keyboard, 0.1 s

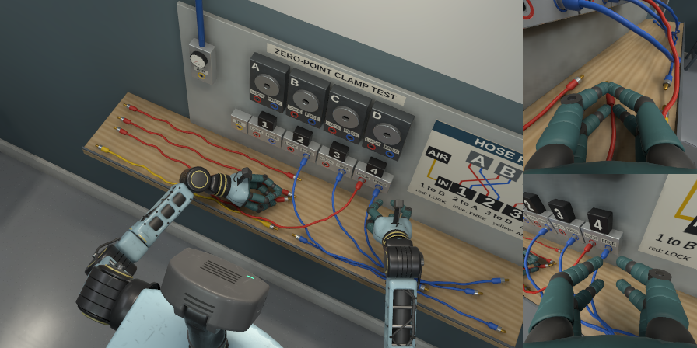R 326 1386 764, 3 53 85, 100 0 -4, 17, tips 19 -17 131, 19 16 131, -19 17 131, -19 -17 131. L 65 1529 886, 91 41 5, 5 0 -100, 0, tips 19 2 131, 19 -7 133, -19 -5 132, -19 12 133. Base. Camera 1559, 2 85 53, 100 -2 0

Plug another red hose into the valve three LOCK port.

L> a11 r9 w1
